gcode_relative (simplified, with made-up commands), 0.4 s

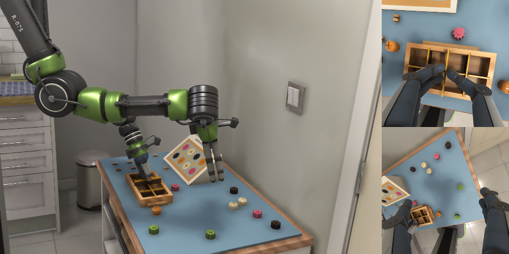R 629 -205 249, 25 23 -94, 0 -97 -24, 126, tips 0 -75 146, 12 74 147, -12 74 147. L 450 61 71, 28 22 -93, 34 -93 -12, 4, tips 0 11 143, 12 -10 146, -12 -10 146. Base. Camera 441 -1228 683, 11 94 -31, 99 -10 5

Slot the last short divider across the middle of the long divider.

T2 G91 G1 X2.6 Y-6.3 Z7.3 A-9.4 B8.6 C-2.4 S14.7
T2 M100 (thumb) 0.0 2.5 1.7
T2 M100 (index) 0.0 -2.3 0.5
T2 M100 (middle) 0.0 -2.2 0.3
